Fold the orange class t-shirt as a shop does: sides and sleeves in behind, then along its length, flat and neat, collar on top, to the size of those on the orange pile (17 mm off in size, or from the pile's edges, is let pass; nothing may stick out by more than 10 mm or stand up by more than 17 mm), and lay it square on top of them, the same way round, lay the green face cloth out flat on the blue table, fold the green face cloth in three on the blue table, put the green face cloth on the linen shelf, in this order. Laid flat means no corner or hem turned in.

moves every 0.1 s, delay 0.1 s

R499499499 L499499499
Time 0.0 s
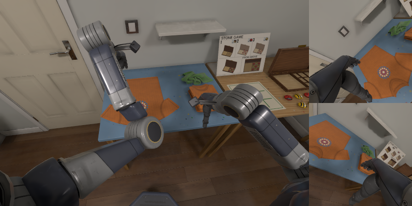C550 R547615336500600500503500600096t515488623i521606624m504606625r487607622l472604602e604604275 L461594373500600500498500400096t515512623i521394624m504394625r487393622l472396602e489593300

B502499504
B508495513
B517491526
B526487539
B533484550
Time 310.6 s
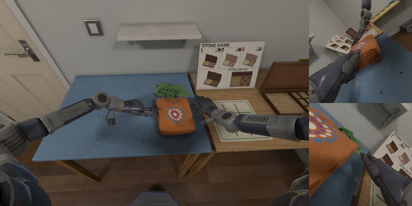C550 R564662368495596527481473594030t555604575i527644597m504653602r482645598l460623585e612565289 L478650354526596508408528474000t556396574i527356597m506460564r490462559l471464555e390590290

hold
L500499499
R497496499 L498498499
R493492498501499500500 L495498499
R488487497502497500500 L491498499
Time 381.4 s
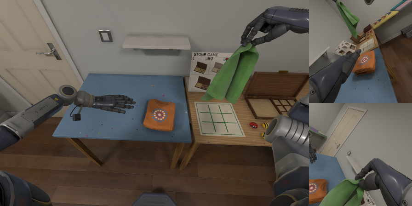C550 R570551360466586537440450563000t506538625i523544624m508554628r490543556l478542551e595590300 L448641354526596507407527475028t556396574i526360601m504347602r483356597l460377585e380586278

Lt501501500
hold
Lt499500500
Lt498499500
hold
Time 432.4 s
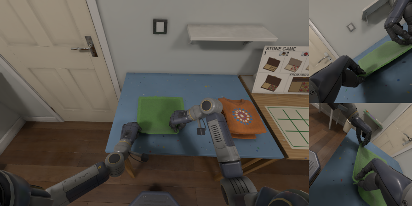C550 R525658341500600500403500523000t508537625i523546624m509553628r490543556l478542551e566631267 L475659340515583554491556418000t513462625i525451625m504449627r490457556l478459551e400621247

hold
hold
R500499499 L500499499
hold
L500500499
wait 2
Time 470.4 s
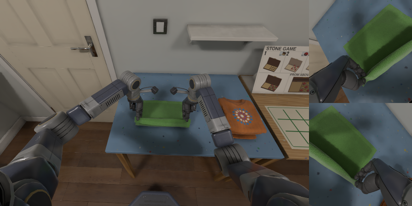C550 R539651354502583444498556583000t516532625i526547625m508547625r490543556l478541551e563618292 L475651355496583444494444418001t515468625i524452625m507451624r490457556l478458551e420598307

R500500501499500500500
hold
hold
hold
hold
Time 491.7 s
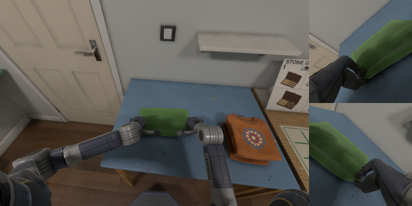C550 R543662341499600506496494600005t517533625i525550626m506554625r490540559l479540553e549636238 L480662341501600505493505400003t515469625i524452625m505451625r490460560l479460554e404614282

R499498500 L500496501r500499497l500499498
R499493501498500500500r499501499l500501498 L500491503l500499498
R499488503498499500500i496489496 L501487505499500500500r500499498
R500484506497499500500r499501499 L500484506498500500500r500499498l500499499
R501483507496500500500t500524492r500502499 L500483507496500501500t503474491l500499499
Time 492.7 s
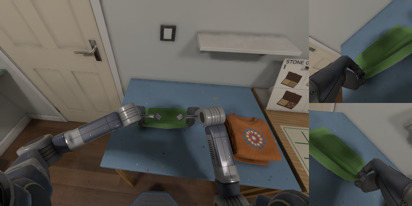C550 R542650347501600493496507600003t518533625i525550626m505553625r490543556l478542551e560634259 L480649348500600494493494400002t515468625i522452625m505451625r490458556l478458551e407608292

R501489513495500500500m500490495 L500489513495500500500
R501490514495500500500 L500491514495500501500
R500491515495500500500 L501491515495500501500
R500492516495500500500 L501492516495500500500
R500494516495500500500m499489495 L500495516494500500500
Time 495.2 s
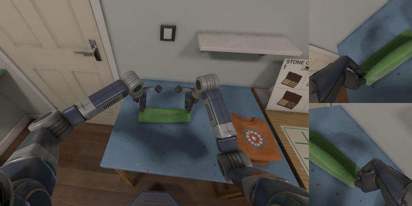C550 R542644364502596473496527596003t518533626i525550626m505552625r490543556l478542551e565622287 L480643365498596474494474404002t515469626i523452625m506451624r490457556l478458551e416596307

R501502509496501500500 L499503511495500500500
R501503511495500500500 L500505513495500500500
R501505512495500500500 L500505512495500501500
R500505511495500500500 L500505511495499501500
R500506510495500500500 L500507511495500500500
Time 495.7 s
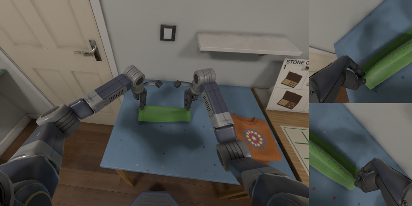C550 R543646370502593464497536593003t518533626i525549625m505552625r490543556l478542551e564616294 L480646371497593464494464407002t515469626i523452625m506451624r490457556l478458551e422594311

R501507509495500500500 L500508510495500500500
R500509509495500500500 L500509509495500500500
R500510509496500500500 L500510509495500500500
R500511508496500499500 L500511509495500501500
R500511507495500499500 L500511508495500501500
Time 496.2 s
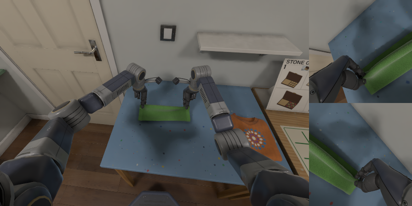C550 R543652375502589455497545589003t518533626i525549625m505551625r490543556l478542551e562610301 L480652377497589455494454411002t515469626i523452625m506452624r490457556l478458551e431591315

R500511506495500500500 L500511507495500500500
R500511505495500500500 L500511505496500500500
R500511504496500500500 L500511504496500501500
R500510502497500500500 L499510503497500500500
R501508501498501500500 L499508501498500500500
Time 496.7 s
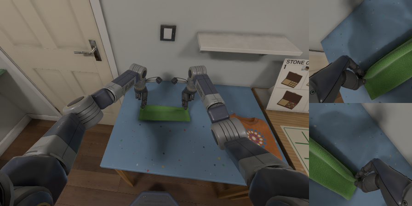C550 R543658378502585447497553585003t518533626i525549625m505551625r490543556l478542551e559603306 L480658380496585447494447415002t515469626i523453625m506452624r490457556l478458551e441589317

R500506500498500500500 L499506500
L500502499499500500500
hold
hold
hold
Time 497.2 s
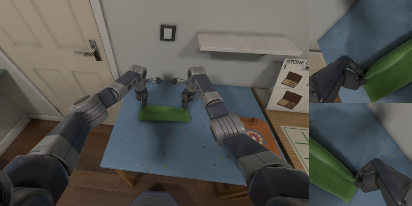C550 R543660378502584445497555584003t518533626i525549625m505551625r490543556l478542551e558601308 L480660380496584446495445416002t515469626i523453625m506452624r490457556l478458551e444589317

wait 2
Rt499520493i497494497m501496496r500499502l500499501 Lt502479493i499504498m500502498r500501502l500501501
Rt497508497i499505500m501505499r500499504l501499503 Lt501491497i501493500m501493500r500502506l501502505
Rt497499499i499510500m501510500r500497507l501498507 Lt500499498i501486501m501486501r500502505
Rt496497499i500512499m500510500r500498508l500499505 Lt500501499i500485501m500487502r500502507l501502506
Rt496496500i499510499m500507500l500499503 Li500488499m500489502r500501505l500501504
Rt498497500i499506500r500500502l500500502 Li500495500m500495501l500500503
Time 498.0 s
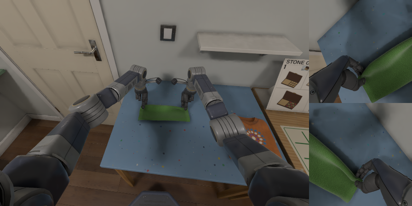C550 R543660378502584445497555584015t516532624i524561625m506562625r490540564l478540557e558601308 L480660380496584445495445416014t515468624i524439626m506439625r490460563l479461557e444589317

Rt500499500i499501500m500500501r500500501 Li500500499m500499500
Rm500498500r500500501l500500502 Li500502500
Rt501501500i500498500m500498500
Lm500501500
Rl501500501
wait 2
R500498501503500500500 L500498503502500500500
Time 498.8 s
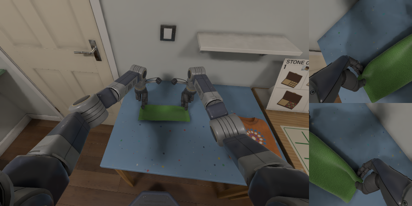C550 R543660378502584445497555584017t515531624i523563625m506563625r490540566l479539559e558601308 L480660380496584445495445416017t515470624i524437625m506437625r490460566l478461559e444589317

R500495505505500500500 L500495507505500500500
R500492509508500500500 L501492510508500499500
R500489512511500500500 L500490512511500499500
R501487510512500500500 L499486510512500499500
R501484507512500500500 L500483507512500499500e480499498
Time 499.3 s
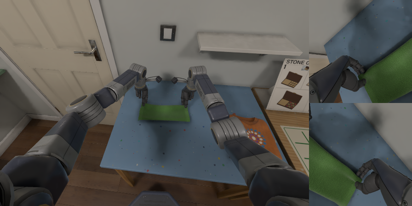C550 R543656384502591458497542590017t515531624i523562625m506563625r490540566l479539560e560605305 L480657386497590458494457410017t515470624i524437625m506437625r490460566l478461559e438589317

R500481503512500501500 L500481503512500499500
R500480500511500501500 L500480501511500499500
R500480496510500500500e509511489 L500480496510500499500
R500480492509500500500 L500480491509500499500
R500481489508500500500 L499481488508500499500
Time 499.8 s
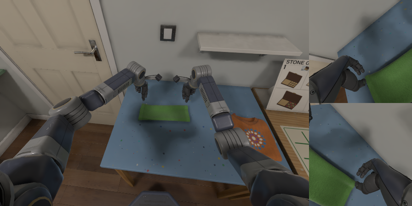C550 R543646385501597478497522597017t515531624i523562625m506563625r490540566l479539560e564612298 L481646388498597478494478403017t515470624i524437625m506437625r490460566l478461559e426590314

R500482487508500500500 L499482486508500500500
R499486485507500500500 L499486484507500500500
R499490484506500501500 L499490484506500499500e485503493
R499492484506500501500 L498493484506500499500e485503492
R500494483506500500500 L498494483506500500500
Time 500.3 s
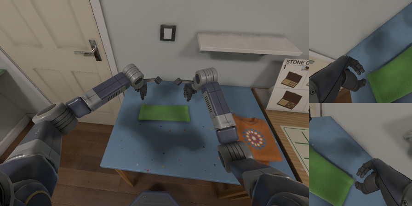C550 R543639379500600492497508600017t515531624i523562625m506563625r490540566l479539560e566620289 L480639381500600492494492401017t515470624i524437625m506437625r490460566l478461559e416592309

R499495482506500500500 L498495480506500500500
R499496480506500500500 L499495479505500499500
R499497480505500500500 L499497479505500499500
R499498481504500500500 L498498481504500500500
R500499484503500500500 L498499484503500500500
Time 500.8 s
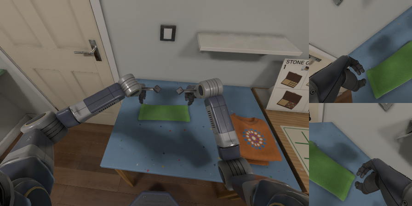C550 R543637369500600503497497600017t515531624i523562625m506563625r490540566l479539560e565627277 L480637371501600503494503400017t515470624i524437625m506437625r490460566l478461559e410598303

R499499488 L499499488502500500500
R500500494501500500500 L500499493
hold
R500500499 L500500499
hold
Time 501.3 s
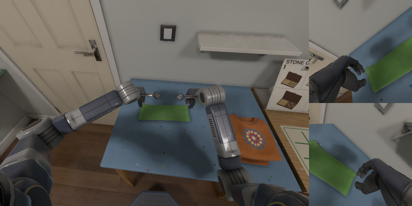C550 R543637366500600506497494600017t515531624i523562625m506563625r490540566l479539560e565629274 L479636368501600505494505400017t515470624i524437625m506437625r490460566l478461559e408599301

hold
hold
R500502503502500500500t500492500i500509500m500509500 L500503502502500500500t500508500i500491500m500491500e499499500
R500506507504500500500t500486500i500514500m500514500 L500507505504501500500t500513500i500486500m500486500
R499511510505500500500 L501510508506501500500t500512500
R499513512507500500500 L501513509507501500500
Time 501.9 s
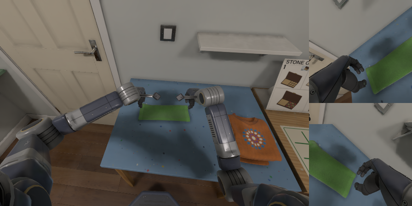C550 R542639368500600509497491600036t515522625i523572625m506573625r490540566l479539560e564630273 L479639370500600509493509401036t515478625i524427625m506427625r490460566l478461559e408600300

R499514513508500500500 L501515509508501499500
R500515513508500500500 L501515510508500499500
R500515513508500501500 L501515509508500499500
R501516512508500501500 L501515509508500499500e502510493
R501516512509500500500 L500516508509500499500e503511493
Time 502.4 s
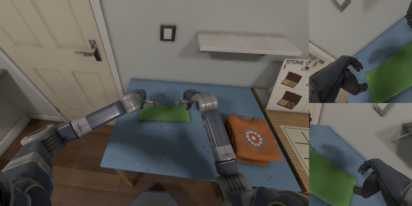C550 R542647376499597523497477597044t515517624i523576625m506577625r490540566l479539560e562632268 L480647376502597523492523403044t515483624i524424625m506423625r490460566l478461559e409606296

R501517512509500500500 L501517507509500499500e504512491
R500516508507500500500 L501517504506500500500
R500515503 L500515502504500500500
R500513500 L500513500
R501510499 L500510499
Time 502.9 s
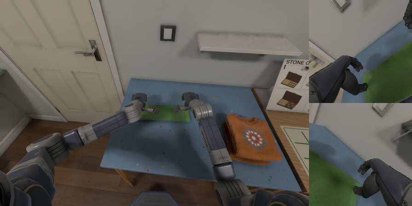C550 R542656381499594534497466594045t515517624i523576625m506577625r490540566l479539560e561633265 L480656379502594534492534406044t515483624i524424625m506423625r490460566l478461559e412612292

R500505499 L500505499
R500501499
R500500499
hold
Lt500501500
R500500499 L500500499
R500501499
R500502500 L500501499
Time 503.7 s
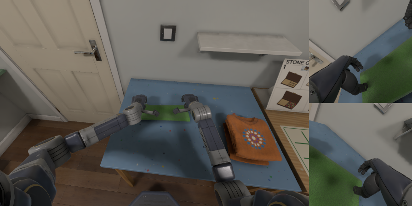C550 R542658381499594534497466594044t515517624i523576625m506577625r490540566l479539560e561633264 L480658379502594534493534406044t515483624i524424625m506423625r490460566l478461559e412612291

hold
R500501500t500499500
R500502500 L500500500
L500501500
Lt500502500
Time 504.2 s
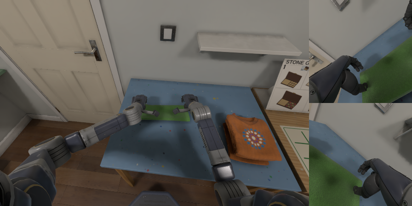C550 R542659382499594533497467594045t515517624i523576625m506577625r490540566l479539560e561633265 L480659380502594534493534406044t515483624i524424625m506423625r490460566l478461559e412612292

hold
R500502500 L500501500
Rt499499500
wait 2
Rt500499500 L500500501
R501502502 L500500503
R501502503501500500500 L500501504
R501501503 L500500505
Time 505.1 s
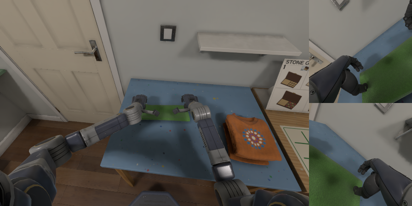C550 R542659383499594534497466594045t515516624i523576625m506577625r490540566l479539560e561633266 L480659381502594534492534406045t515484624i524424625m506423625r490460566l478461559e413612293

R500501503 L500500505
R500501503t500500501 L500500505
R500501503 L501499505t500500501
R501501503 L500499505
R501501503 L500500505t501499501
